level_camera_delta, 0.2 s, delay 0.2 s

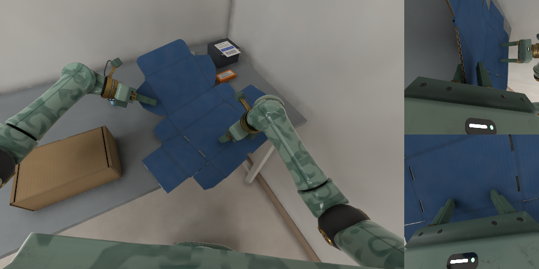R 105 526 367, -29 89 34, 76 0 65, 84. L -182 457 453, 76 62 19, 57 -49 -66, 24. Base. Camera 544, 0 83 56, 100 0 0

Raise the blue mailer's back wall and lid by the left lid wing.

R498506500500500500501 L500500500500500500476 B500500500
